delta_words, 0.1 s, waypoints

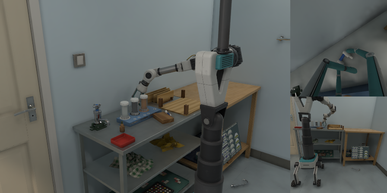R -110 667 1872, -48 87 12, 84 50 -21, 72, tips 0 53 154, 32 19 200, -32 19 200. Base. Camera 1506, 0 30 95, 100 1 0

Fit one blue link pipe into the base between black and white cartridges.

R up 5 near 1 cw 1 close 15t500500500i494500499m506500499 B500501500
